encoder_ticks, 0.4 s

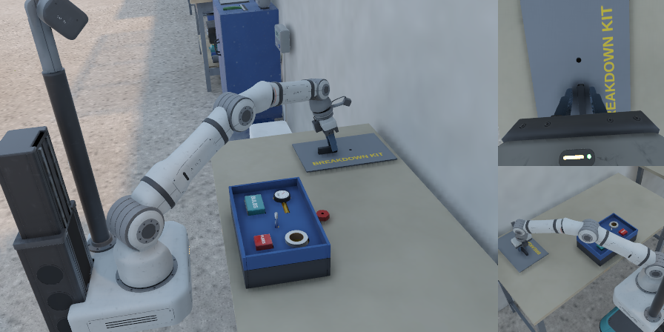R joints -36 59 45 -10 64 39, 707 434 39, 26 1 -97, 1 -100 0, 32. Torso joints 379. Base. Camera 255 -990 813, 9 86 -49, 99 -14 -7
1635,2718,2555,1940,2781,2489,32,379,0,0,2048

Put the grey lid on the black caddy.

1636,2730,2547,1940,2777,2488,32,379,0,0,2048
